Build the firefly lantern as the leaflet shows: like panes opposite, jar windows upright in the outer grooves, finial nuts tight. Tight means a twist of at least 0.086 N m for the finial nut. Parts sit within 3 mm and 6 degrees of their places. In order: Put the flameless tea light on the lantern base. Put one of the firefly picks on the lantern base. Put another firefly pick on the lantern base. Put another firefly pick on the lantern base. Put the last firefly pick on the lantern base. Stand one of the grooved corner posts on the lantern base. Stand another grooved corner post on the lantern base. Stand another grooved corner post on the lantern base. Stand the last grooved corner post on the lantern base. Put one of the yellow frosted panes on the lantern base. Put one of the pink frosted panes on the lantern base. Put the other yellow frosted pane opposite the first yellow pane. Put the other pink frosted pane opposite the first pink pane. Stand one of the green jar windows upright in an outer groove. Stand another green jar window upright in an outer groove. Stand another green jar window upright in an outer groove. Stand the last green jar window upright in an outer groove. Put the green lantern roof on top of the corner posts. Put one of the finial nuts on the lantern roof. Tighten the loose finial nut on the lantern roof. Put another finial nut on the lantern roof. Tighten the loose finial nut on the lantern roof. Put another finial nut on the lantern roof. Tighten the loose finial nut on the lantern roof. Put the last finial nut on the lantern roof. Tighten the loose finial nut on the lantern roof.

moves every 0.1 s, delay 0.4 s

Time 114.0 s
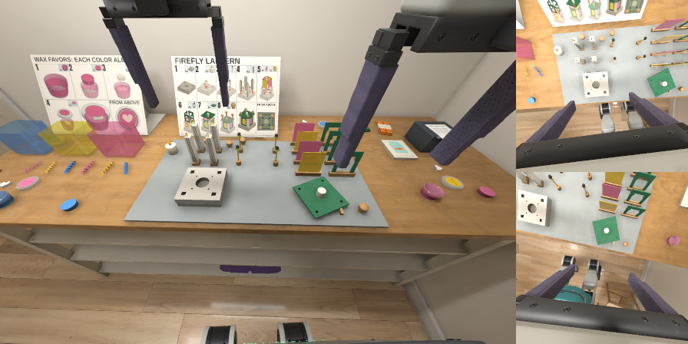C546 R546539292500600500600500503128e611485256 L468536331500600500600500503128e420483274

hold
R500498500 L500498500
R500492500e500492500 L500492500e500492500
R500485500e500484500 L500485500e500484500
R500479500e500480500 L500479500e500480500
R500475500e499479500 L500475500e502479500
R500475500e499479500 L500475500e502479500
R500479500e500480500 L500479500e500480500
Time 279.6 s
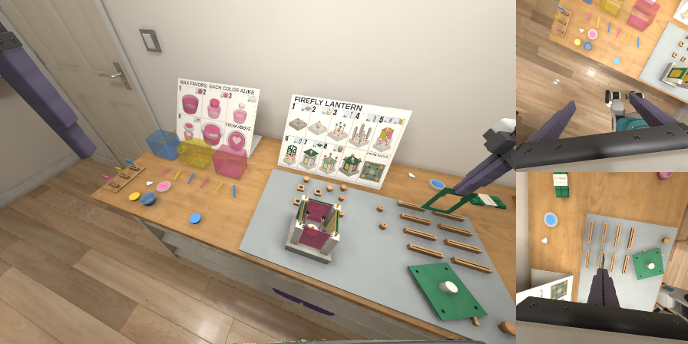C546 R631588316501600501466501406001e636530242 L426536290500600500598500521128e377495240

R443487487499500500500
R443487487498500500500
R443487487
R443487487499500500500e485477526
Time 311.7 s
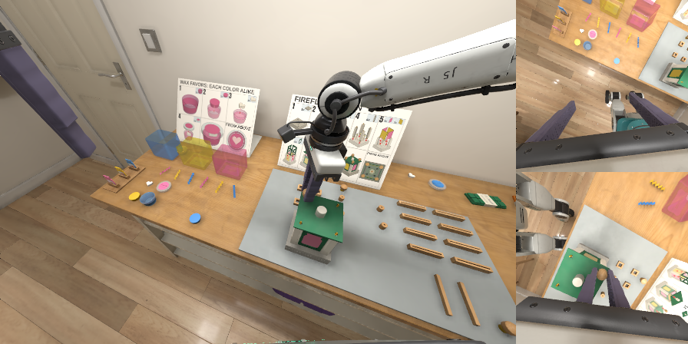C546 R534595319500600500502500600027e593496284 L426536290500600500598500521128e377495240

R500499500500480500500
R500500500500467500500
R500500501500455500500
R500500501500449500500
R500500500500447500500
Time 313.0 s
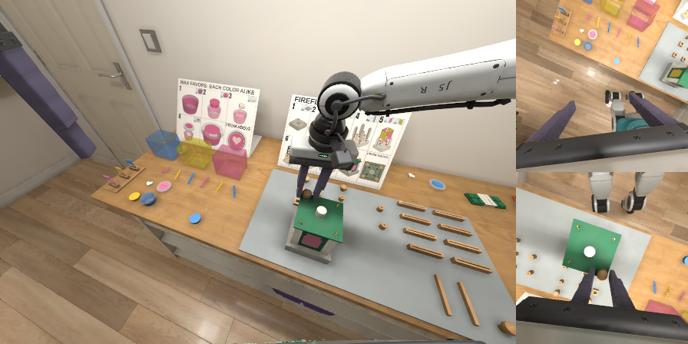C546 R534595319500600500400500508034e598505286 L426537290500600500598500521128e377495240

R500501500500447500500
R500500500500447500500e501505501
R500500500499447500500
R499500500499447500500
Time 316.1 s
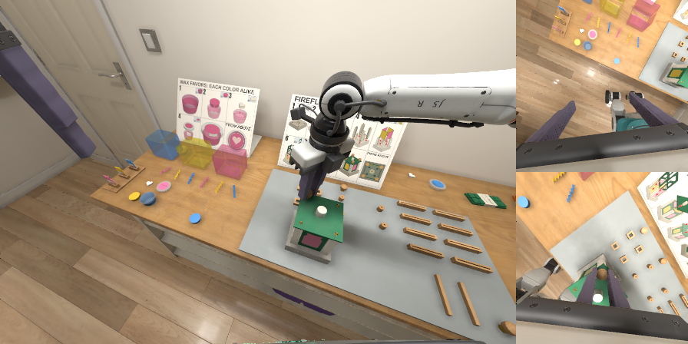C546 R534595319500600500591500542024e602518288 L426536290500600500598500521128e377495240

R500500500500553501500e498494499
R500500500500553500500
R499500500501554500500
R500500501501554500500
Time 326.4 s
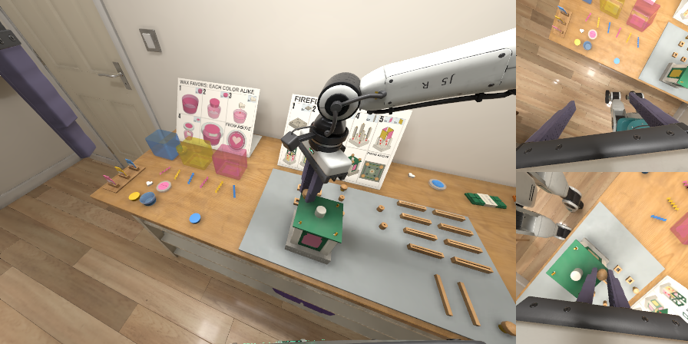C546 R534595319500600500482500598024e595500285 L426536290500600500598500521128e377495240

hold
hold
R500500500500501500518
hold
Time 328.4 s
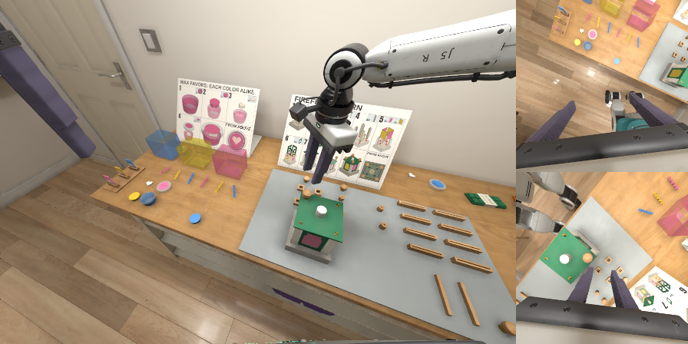C546 R539588333500600499468500595042e594502286 L426536290500600500598500521128e377495240

R511542535502472500500
R508543526502484500500
R504536515501493500500
R501527508
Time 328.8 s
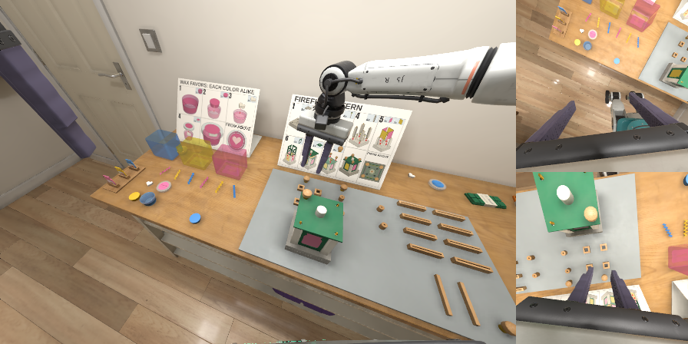C546 R545600351500600499416500554042e590515294 L426536290500600500598500521128e377495240

R500514503502500499500
hold
R500500501501500500500
hold
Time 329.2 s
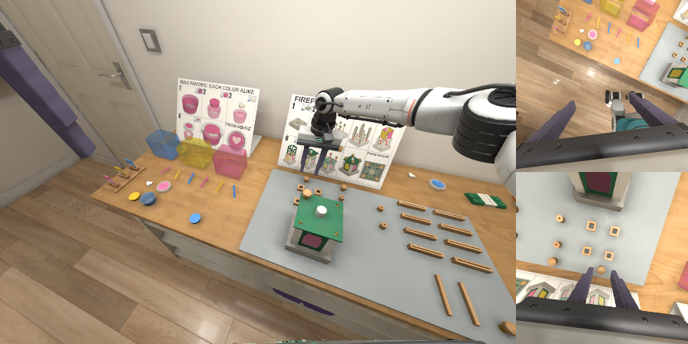C546 R549617362500600499404500528042e582530299 L426536290500600500598500521128e377495240

hold
hold
hold
R502509501
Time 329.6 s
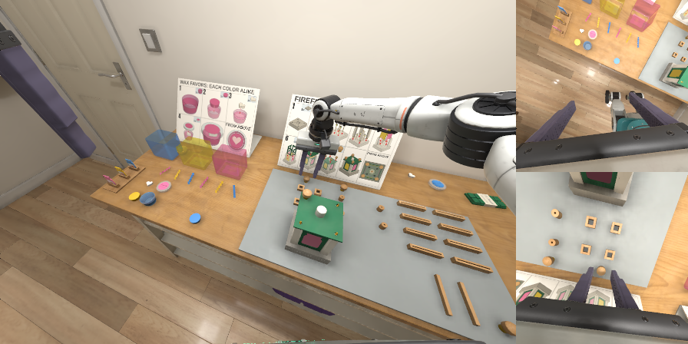C546 R549621363500600500404500528042e582532299 L426536290500600500598500521128e377495240

R503518503
R502520502
R501515501e496505501
R500509500
hold
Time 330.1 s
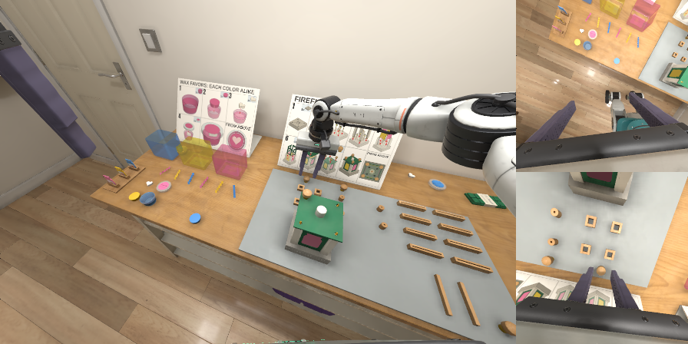C546 R550623364500600500404500527042e582532299 L426536290500600500598500521128e377495240

hold
hold
R501499500500500500474
hold
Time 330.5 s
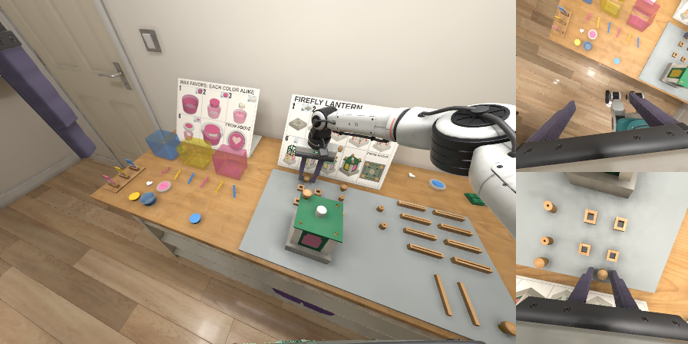C546 R550629364500600500404500527042e579536300 L426536290500600500598500521128e377495240

R500500500
hold
hold
hold
R500492499
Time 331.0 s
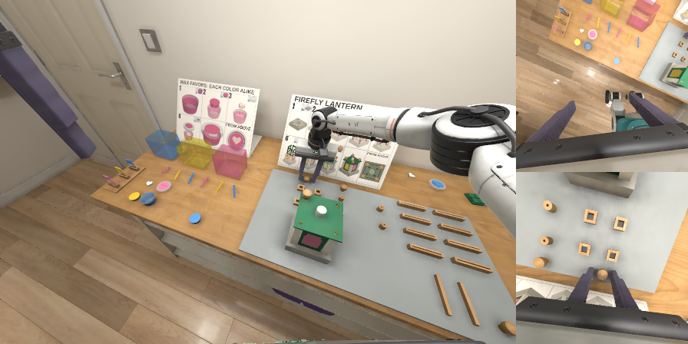C546 R550629364500600500404500527042e580536300 L426536290500600500598500521128e377495240

R500478498
R500464491500496500500
R499455478500489500500
R499455467499479500500
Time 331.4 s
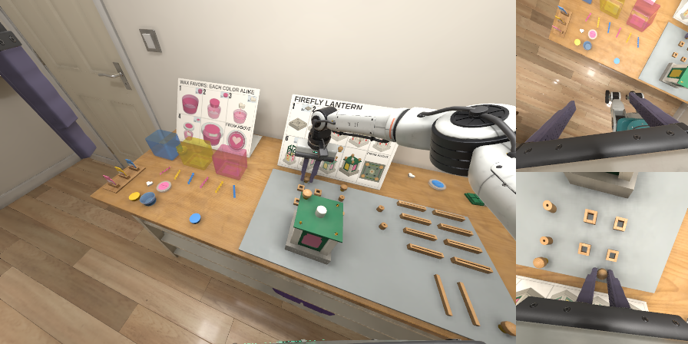C546 R550629364500600500404500527024e580536300 L426536290500600500598500521128e377495240

R499462461499467500500
R499471461499459500500
R499478463498456500500
R500482466498455500500e519490486
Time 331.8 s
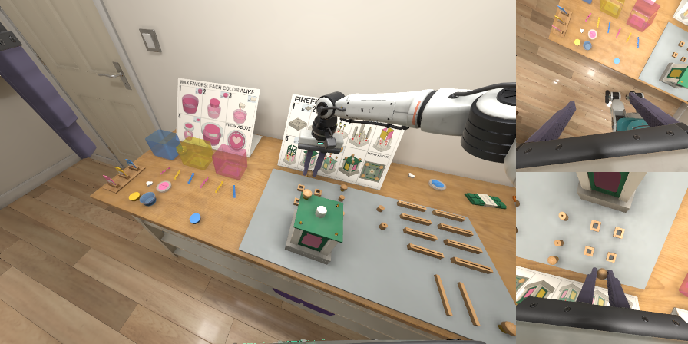C546 R550615359500600501402500520024e587525297 L426536290500600500598500521128e377495240

R500485468499455500500e517491486
R499486469499455500500
R499485470499456500500
R499485471499456500500
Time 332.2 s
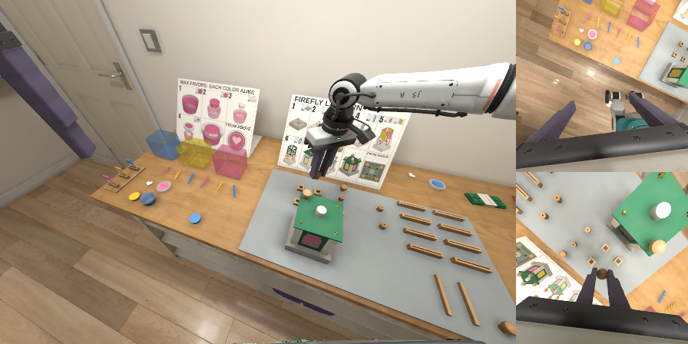C546 R549601343500600501407501463024e600516289 L426536290500600500598500521128e377495240

R499485470499456500500
R499485469499456499500e512496488
R499485468499456499500e511495488
R499485466499456500500e510497488
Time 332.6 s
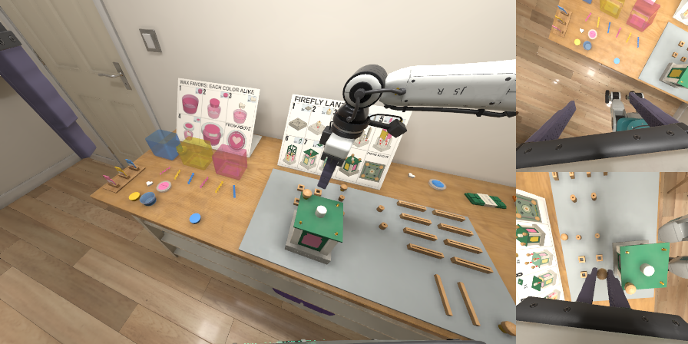C546 R549594329500600501452501412024e608513282 L426536290500600500598500521128e377495240

R500485463499456500500e512498486
R499491461499461500500
R499501460499469499500
R499511468499480499500
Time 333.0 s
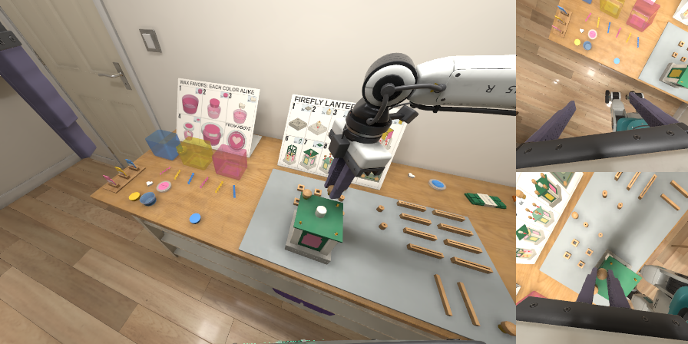C546 R549587315500600501518501402024e613512277 L426536290500600500598500521128e377495240

R500518484499491500500
R500516495
R500508499
hold
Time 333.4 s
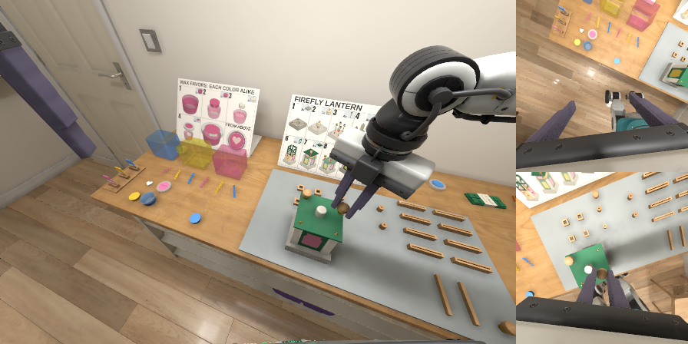C546 R548584298500600501570501429024e618512271 L426536290500600500598500521128e377495240

hold
hold
hold
hold
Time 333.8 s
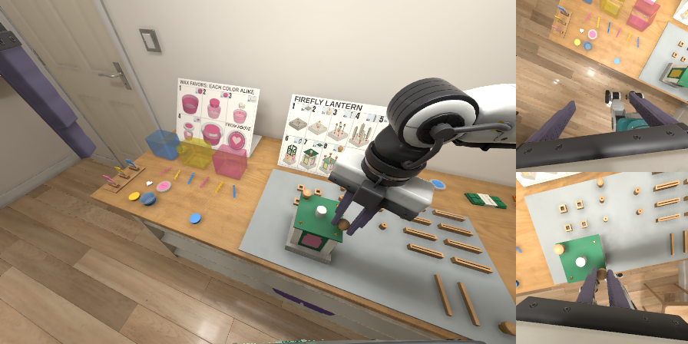C546 R548590294500600500576500435024e619515271 L426536290500600500598500521128e377495240

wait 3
R499501499
R498503498
R498504497499500500500
R498504497
R497504498
R497505498
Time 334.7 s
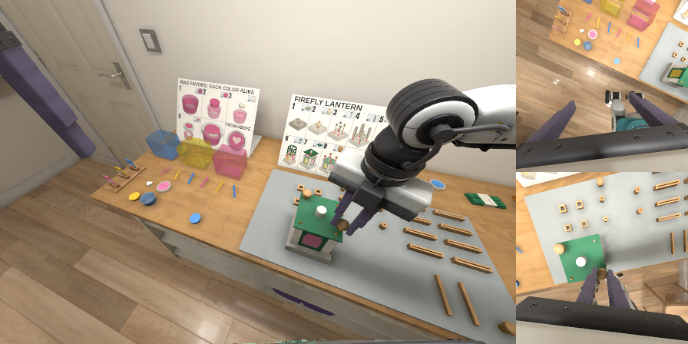C546 R548590293500600500576500434024e619515271 L426536290500600500598500521128e377495240

R499505498
R500505499
R500505500
R500504500
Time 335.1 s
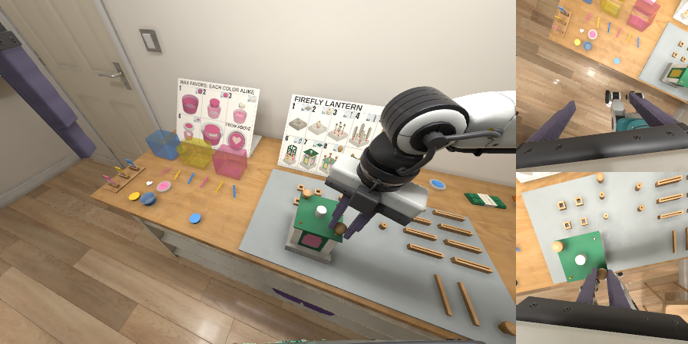C546 R547592292500600499576500434024e619515272 L426536290500600500598500521128e377495240

R500502500
hold
hold
R500502500500513500500e498496500
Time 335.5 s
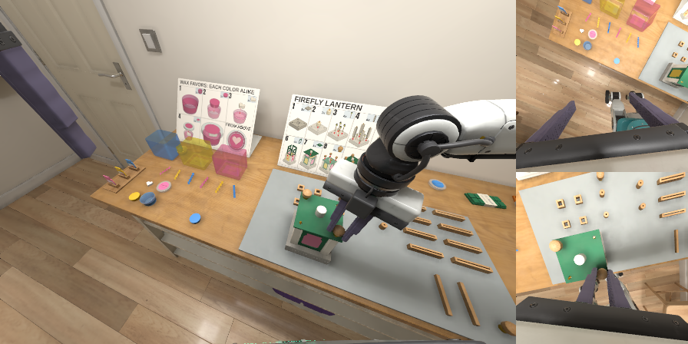C546 R546594292500600499576500434024e618516273 L426536290500600500598500521128e377495240

R500502500500527500500
R500502500500538500500
R501502500500546500500
R501502500500550500500e499495499
R500502500500551500500
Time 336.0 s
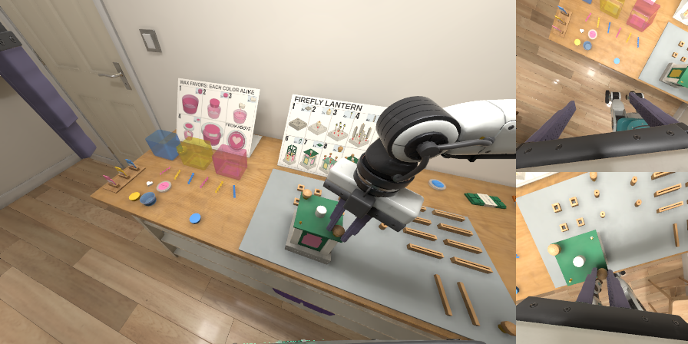C546 R546594292500600500566500425024e618516273 L426536290500600500598500521128e377495240

R500502500500551500500
R501502500499551500500e498496499
R501502500499551500500
R500502500500550500500
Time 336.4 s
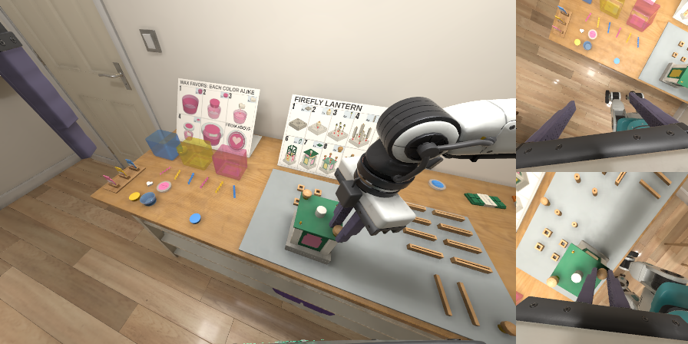C546 R546594292500600500502500400024e618515273 L426537290500600500598500521128e377495240

R500502500500550500500e498495500
R500502500499551500500
R500502500499551500500
R501502499500551500500e497496499
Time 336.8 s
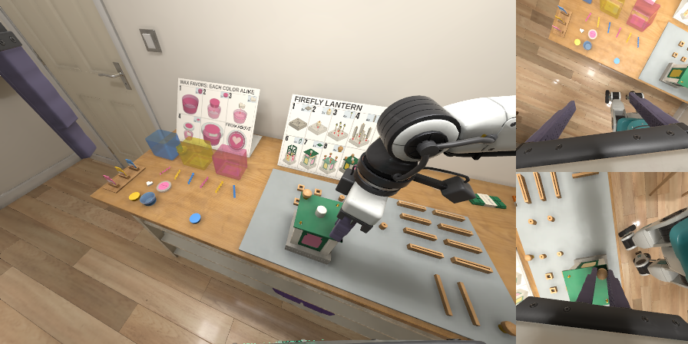C546 R547594292500600500431500427024e618512272 L426536290500600500598500521128e377495240

R501502499500551500500
R500502499500551500500e498494499
R500502500499551500500
R500502500499550500500
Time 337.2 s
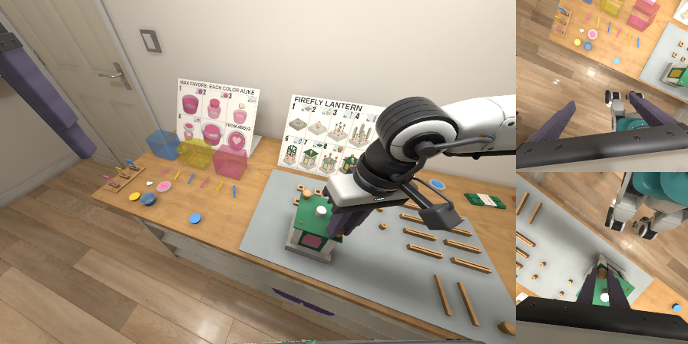C546 R547594292500600500400500496024e617511272 L426537290500600500598500521128e377495240

R500502499500546500500e498494499
R500502499500541500500
R500502499499530500500
R500502500499519500500
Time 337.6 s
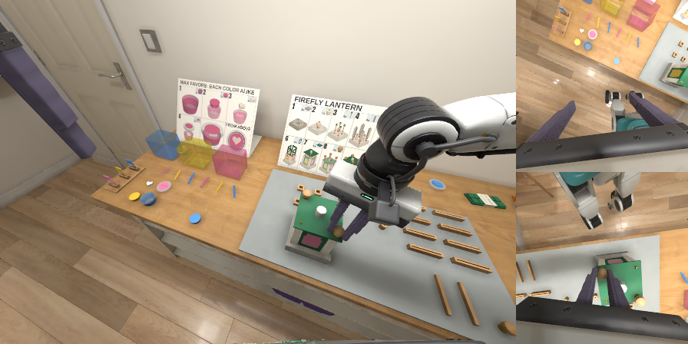C546 R547594292500600500426500567024e617508271 L426537290500600500598500521128e377495240

R500502500500509500500
R500502499500503500500
hold
R500502500
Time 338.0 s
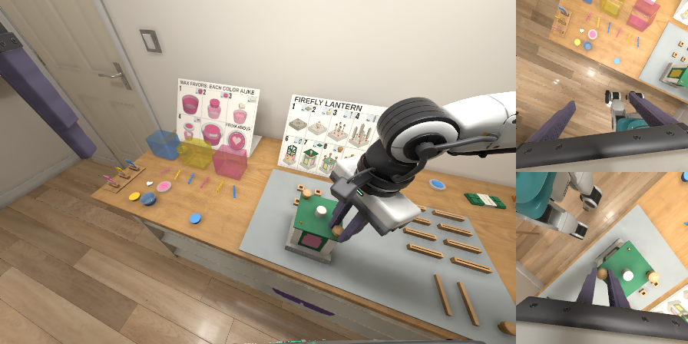C546 R547594292500600500470500595024e616506271 L426537290500600500598500521128e377495240

R500500500500500500500
hold
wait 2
R500500500500500500510
hold
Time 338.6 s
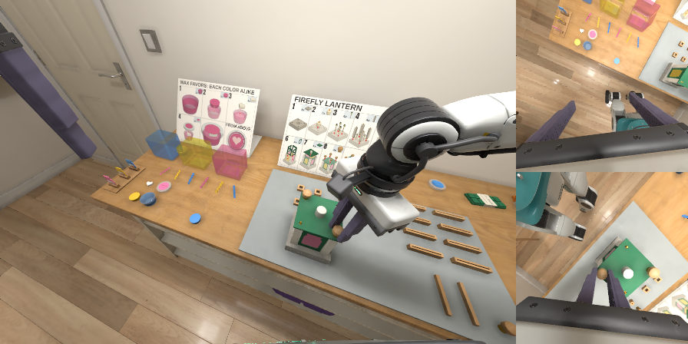C546 R547594292500600500475500597024e616506271 L426537290500600500598500521128e377495240

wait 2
R500500500500499500500
R500501500500489500500
R500502500499476500500
R500502500499463500500
R500501500500453501500e502505500
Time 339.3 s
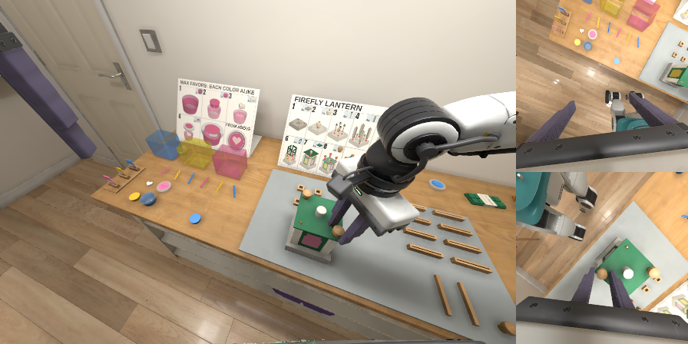C546 R547594292500600500475500597034e616506271 L426537290500600500598500521128e377495240

R500500500500448501500
R500499500501446500500
R500500501501446500500e501505501
R500500501500447500500
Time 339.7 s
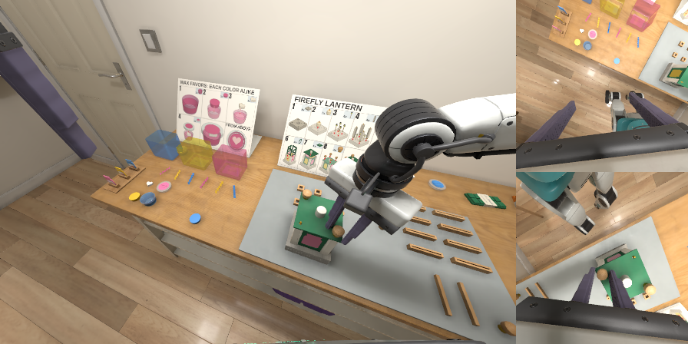C546 R547595292500600499436501577034e616508272 L426537290500600500598500521128e377495240

R499500500500447501500
R499500500500446501500e502504500
R500501499500446500500
R500500499500447500500
